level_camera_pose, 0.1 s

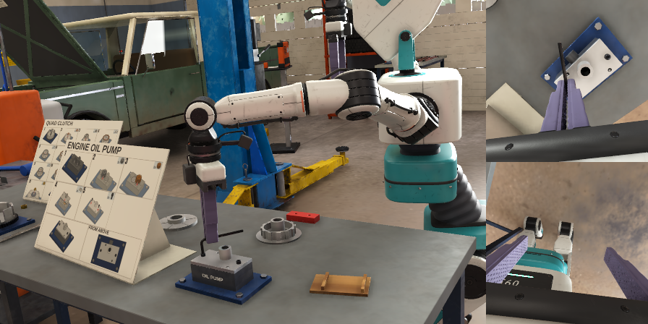R 289 152 1645, 0 100 0, 32 0 95, 128. L -105 397 1011, -4 100 3, 31 4 -95, 4. Base. Camera 493, -2 24 97, 100 10 0
R572538661500600500532500595128 L474599503496600503531504405004 B500500500

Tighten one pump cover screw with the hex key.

L474599502496600504513504401000
